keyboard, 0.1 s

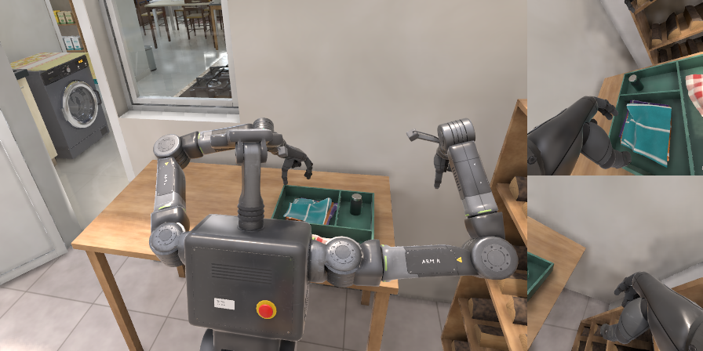R 488 622 923, 0 100 0, 45 0 89, 39, tips 15 9 124, 15 84 126, 6 43 74, -10 41 66, -22 39 59. L 71 685 1060, 1 100 1, -92 1 -40, 69, tips 15 -5 125, 23 -89 126, 6 -89 126, -10 -40 66, -22 -39 60. Base. Camera 1605, -3 53 85, 100 6 0

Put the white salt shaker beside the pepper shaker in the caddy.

R> x1 L> a19 r1
